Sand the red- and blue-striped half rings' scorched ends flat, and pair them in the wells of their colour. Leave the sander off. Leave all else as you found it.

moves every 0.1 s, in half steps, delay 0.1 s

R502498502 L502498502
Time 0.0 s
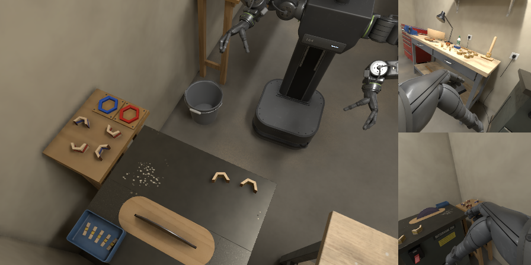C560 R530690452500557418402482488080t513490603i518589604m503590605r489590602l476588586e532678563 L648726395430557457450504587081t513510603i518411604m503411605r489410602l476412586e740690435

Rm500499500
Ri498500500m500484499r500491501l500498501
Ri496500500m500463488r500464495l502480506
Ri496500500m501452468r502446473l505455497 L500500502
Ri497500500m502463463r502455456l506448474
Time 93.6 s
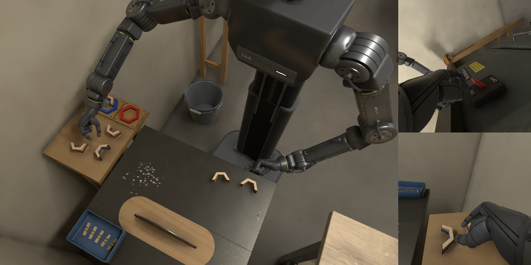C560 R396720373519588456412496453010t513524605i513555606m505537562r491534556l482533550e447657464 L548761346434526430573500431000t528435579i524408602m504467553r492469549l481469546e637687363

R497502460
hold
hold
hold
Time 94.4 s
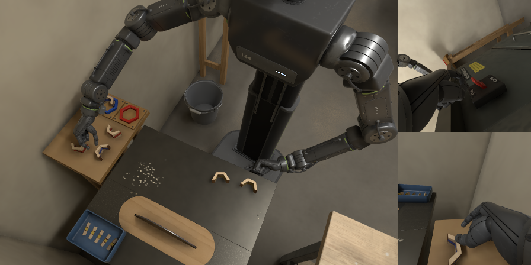C560 R395721366523587455415495447010t513524605i513555606m505537562r491534556l482533550e446660456 L548761346434526430572500431000t528435579i524408602m504467553r492469549l481469546e637687363

R507512491
R513528485500498500500
R516546479
R515554481
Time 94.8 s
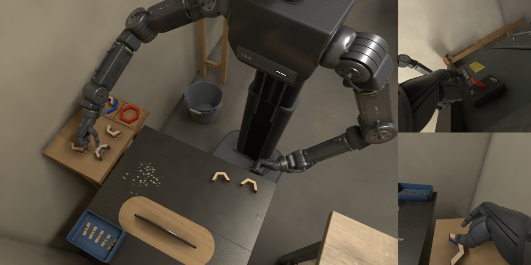C560 R396724365523586455415495447010t513524605i513555606m505537562r491534556l482533550e446662454 L548761346434526430572500431000t528435579i524408602m504467553r492469549l481469546e637687363

R511554485
R506546494
R504528498
R502514502
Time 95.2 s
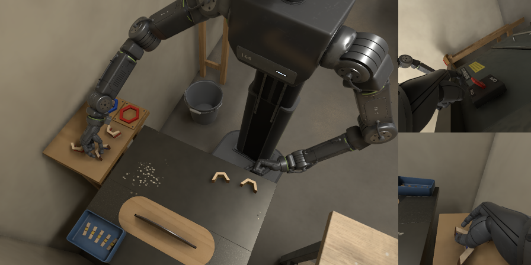C560 R397732362524586456416495446010t513524605i513555606m505537562r491534556l482533550e448667449 L548761346434526430572500431000t528435579i524408602m504467553r492469549l481469546e637687363

hold
hold
hold
hold
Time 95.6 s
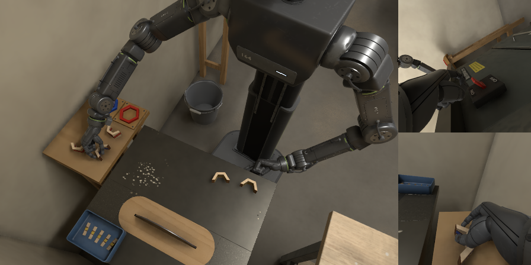C560 R397734363523586456416495447010t513524605i513555606m505537562r491534556l482533550e449668448 L548761346434526430572500431000t528435579i524408602m504467553r492469549l481469546e637687363

hold
hold
Rt500503500i500498500
Rt500507500i501494500
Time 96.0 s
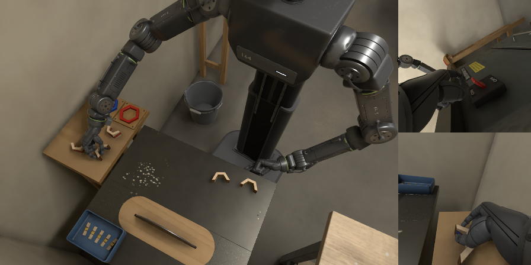C560 R397734362523587456416495447009t513524605i513555606m505537562r491534556l482533550e449668448 L548761346434526430572500431000t528435579i524408602m504467553r492469549l481469546e637687363

hold
Rt500506500i501493500
Rt500506500i500494500
Rt500502499i500496499
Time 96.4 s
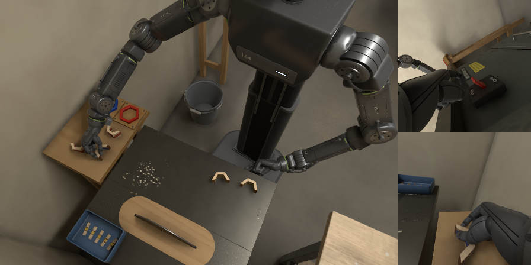C560 R397734363523587456416495447001t513530605i514549606m505537562r491534556l482533550e449668448 L548761346434526430572500431000t528435579i524408602m504467553r492469549l481469546e637687363

Rt501506497i501494497r500500499
Rt501511495i502490495m500500497r500500497l501500498
Rt501514495i502488495
hold
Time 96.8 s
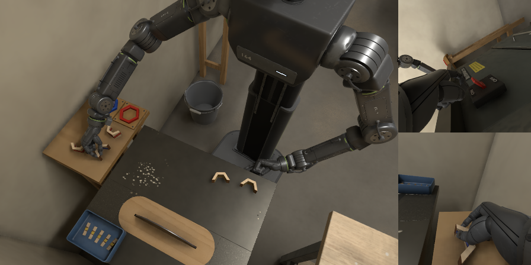C560 R397734363523587456416495447000t513531604i514548605m505537561r491534554l482533549e449668448 L548761346434526430572500431000t528435579i524408602m504467553r492469549l481469546e637687363

Rt501512496m500500497r500500498l501500498
Rr500500498
Rm500500497r500500498l500500498
hold
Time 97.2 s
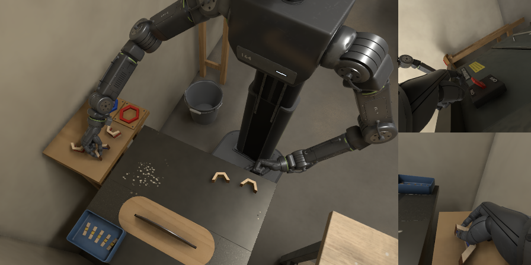C560 R397734363523587456416495447000t512532604i513548605m505537558r492533552l483533547e449668448 L548761346434526430572500431000t528435579i524408602m504467553r492469549l481469546e637687363

Rm500500498r500500498l500500498
R502490500
R502472500m500500498r500500498l500501498
R508448497500502500500
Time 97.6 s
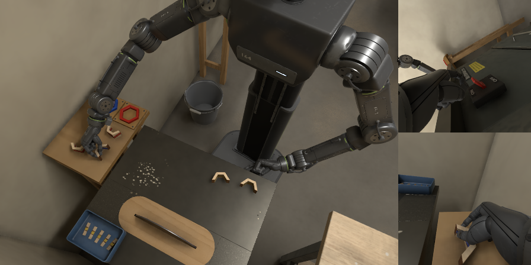C560 R397733362523587456416495447000t512532604i513548605m505537556r492533550l482533545e449668448 L548761346434526430572500431000t528435579i524408602m504467553r492469549l481469546e637687363

R523428488500508500500
R546424472500518500500m500501498r500501499l500501499
R579442452500532500500
R601466434500544500500
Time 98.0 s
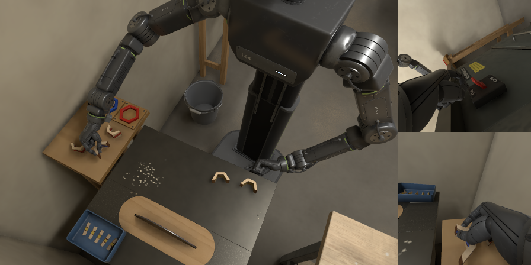C560 R401723360521587455413496451000t512532604i513548605m505538554r492534548l482534543e448664453 L548761346434526430572500431000t528435579i524408602m504467553r492469549l481469546e637687363

R612482423498554500500
R612492421498558502500r500501499
R611506425498558502500
R599522434498550502500
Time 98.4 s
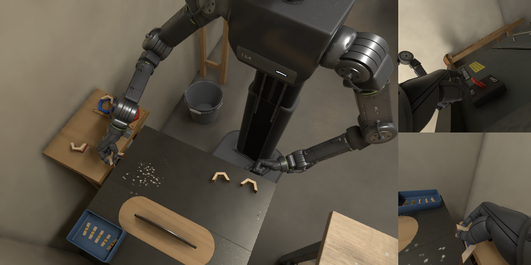C560 R418720347508587451403496478000t512532604i513548605m505538553r492535548l482535543e458678448 L548761346434526430573500431000t528435579i524408602m504467553r492469549l481469546e637687363

R573546454498534500500e575556432
R544564473500520500500e551532456
R519568490r499501499l500501500
R508556497
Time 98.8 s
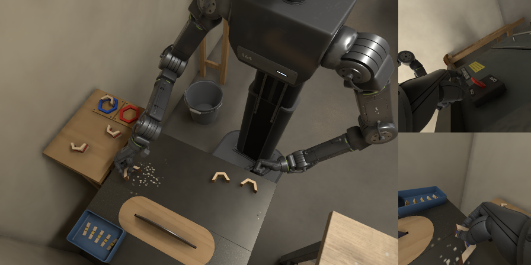C560 R429728340498587450400496497000t512532604i513548605m505538553r492535547l482535543e471689437 L548761346434526430572500431000t528435579i524408602m504467553r492469549l481469546e637687363

R502534502
hold
hold
hold
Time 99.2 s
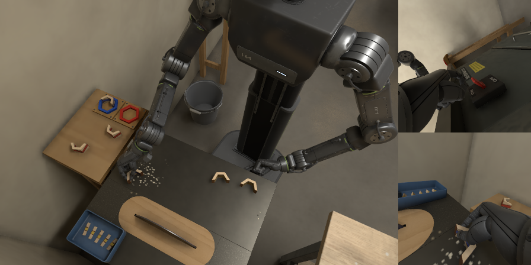C560 R430734339497587450400496498000t512532604i513548605m505538553r491536547l481536543e474691435 L548761346434526430572500431000t528435579i524408602m504467553r492469549l481469546e637687363

hold
hold
hold
R500498502
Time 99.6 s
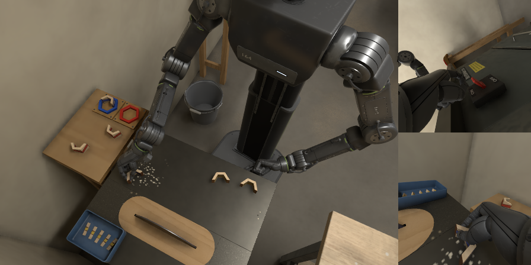C560 R430734339497587450400496498000t512532604i513548605m505538553r491536547l481536543e474691435 L548761346434526430572500431000t528435579i524408602m504467553r492469549l481469546e637687363

hold
hold
hold
hold
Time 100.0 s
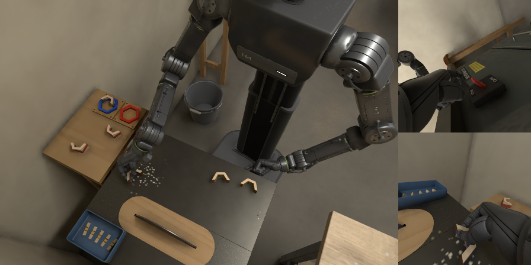C560 R430734339497587450400496498000t512532604i513548605m505538553r491536547l481536543e474691435 L548761346434526430572500431000t528435579i524408602m504467553r492469549l481469546e637687363

hold
R500498502t501508497i501491497
Rt500502499i500497499
Rt500499500i500501500
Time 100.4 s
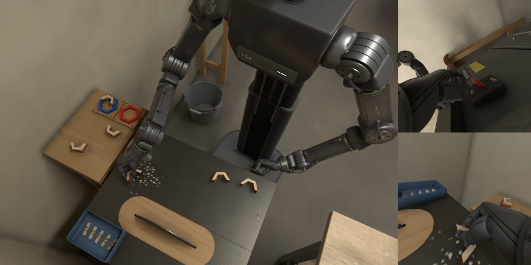C560 R429734339497587450400496498000t512531604i513548605m505538553r491536547l481536543e474691435 L548761346434526430572500431000t528435579i524408602m504467553r492469549l481469546e637687363

Rt500499500i500502500
Rt500499500i500502500
Rt500498500i499502500
Rt500495500i499504500m500500502r500500501l500500501
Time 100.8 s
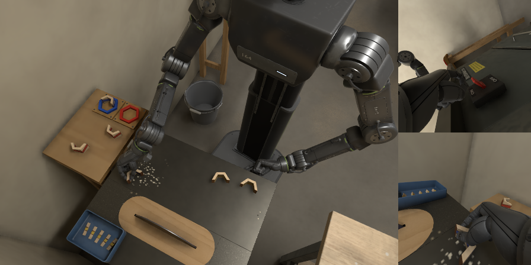C560 R429734339497587450400496498002t512529604i513550605m505538553r491536547l481536543e474691435 L548761346434526430572500431000t528435579i524408602m504467553r492469549l481469546e637687363

Rm500499503r500499503l500499502
Ri500503500m500499506r500499506l501498505
Rm500499504r500500504l500499503
Rm500498504r500500502l501499504
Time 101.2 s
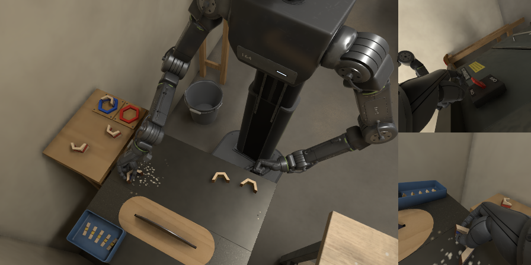C560 R429734339497587450400496498008t512525604i513554605m505537557r491535551l482534546e473691435 L548761346434526430572500431000t528435579i524408602m504467553r492469549l481469546e637687363

Rm500499503r500500502l501499503
Rm500499503
Rl500500501
Rm500501502r500500502l500500501
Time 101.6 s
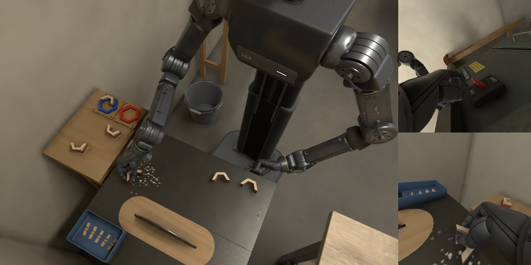C560 R429734339497587450400496498008t512525604i513554606m505536561r491535553l482533549e474691435 L548761346434526430572500431000t528435579i524408602m504467553r492469549l481469546e637687363

hold
hold
R502486502r500499501
R502464502498498500500
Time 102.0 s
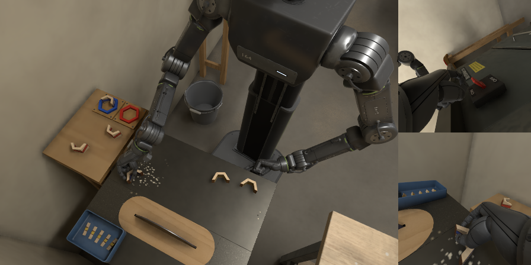C560 R429734339497587450400496498008t512525604i513554606m505537562r491535555l482533550e474691435 L548761346434526430572500431000t528435579i524408602m504467553r492469549l481469546e637687363

R501450508498482500500
R501448514500460502500
R502458520500440502500
R502472522500430500500e417432565
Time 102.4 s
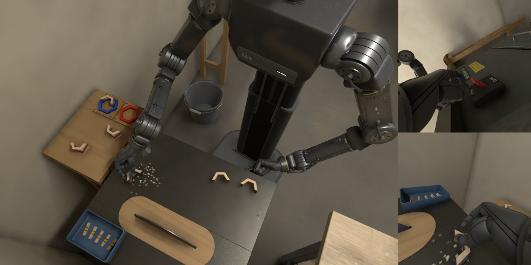C560 R430727340503587450401495486008t512525604i513554606m505537562r491534556l482533550e470689439 L548761346434526430572500431000t528435579i524408602m504467553r492469549l481469546e637687363

R504480522500426500500
R504486522500424498500
R504486522500424498500
R502486524500424498500
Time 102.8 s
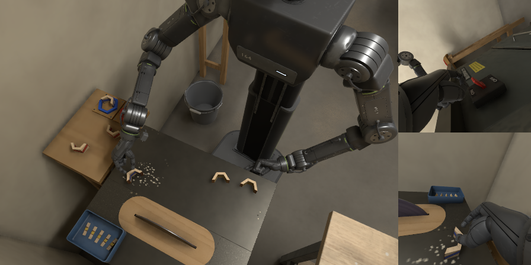C560 R431724343523587456416495447008t512525604i513554606m505537562r491534556l482533550e457677448 L548761346434526430572500431000t528435579i524408602m504467553r492469549l481469546e637687363

R500486524500426500500
R496486524498428500500
R495486518498442500500
R499488510496464500500
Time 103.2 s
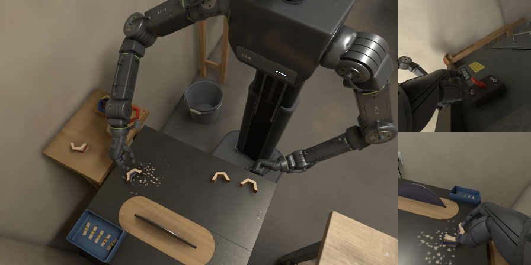C560 R432722347539587470445496417008t512525604i513554606m505537562r491534556l482533550e445662449 L548761346434526430572500431000t528435579i524408602m504467553r492469549l481469546e637687363

hold
R502496502
R502498502500498500500
hold
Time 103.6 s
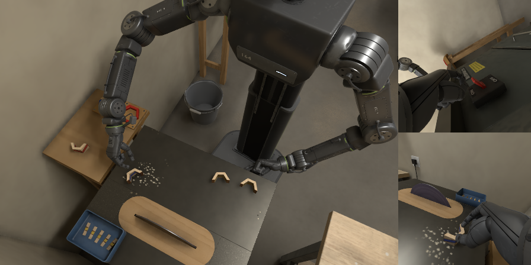C560 R432721348542587473454495411008t512525604i513554606m505537562r491534556l482533550e444660448 L548761346434526430572500431000t528435579i524408602m504467553r492469549l481469546e637687363

hold
hold
hold
hold
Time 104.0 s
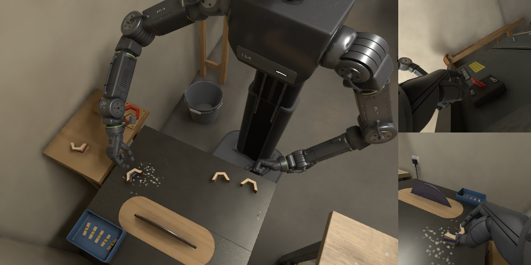C560 R432721348542587474455495411008t512525604i513554606m505537562r491534556l482533550e444660448 L548761346434526430572500431000t528435579i524408602m504467553r492469549l481469546e637687363

hold
R504498500
hold
hold
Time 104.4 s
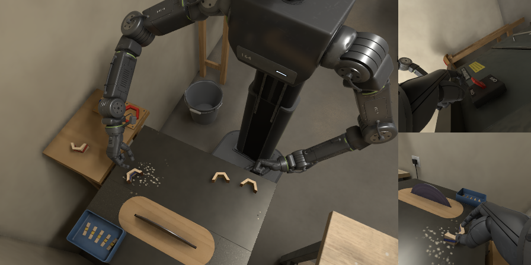C560 R432721348542587474455495411008t512525604i513554606m505537562r491534556l482533550e444660448 L548761346434526430572500431000t528435579i524408602m504467553r492469549l481469546e637687363

R502498502
hold
hold
hold
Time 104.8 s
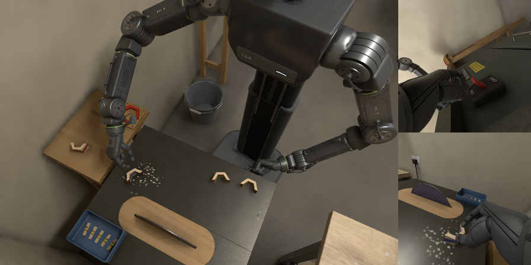C560 R432721348542587474455495411008t512525604i513554606m505537562r491534556l482533550e444660448 L548761346434526430572500431000t528435579i524408602m504467553r492469549l481469546e637687363

hold
hold
R510514495
R517530491
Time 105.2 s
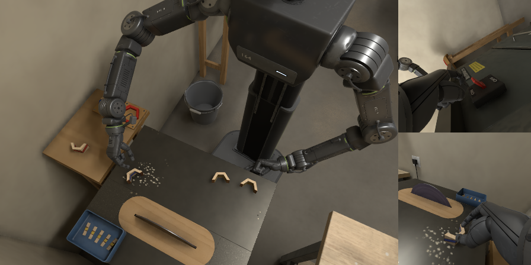C560 R432721348542587474455495411008t512525604i513554606m505537562r491534556l482533550e444660448 L548761346434526430572500431000t528435579i524408602m504467553r492469549l481469546e637687363

R523548488
R521554488500498500500
R515554493
R508546495
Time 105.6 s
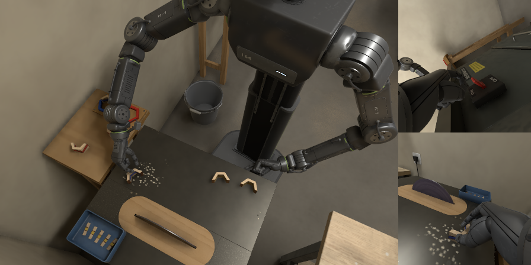C560 R435729346543586474455495411008t512525604i513554606m505537562r491534556l482533550e446664445 L548761346434526430572500431000t528435579i524408602m504467553r492469549l481469546e637687363

R504530500
hold
hold
hold
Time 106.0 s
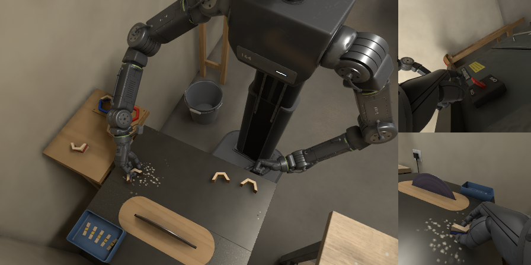C560 R436734346543586474456495411008t512525604i513554606m505537562r491534556l482533550e448667443 L548761346434526430572500431000t528435579i524408602m504467553r492469549l481469546e637687363

hold
hold
hold
hold
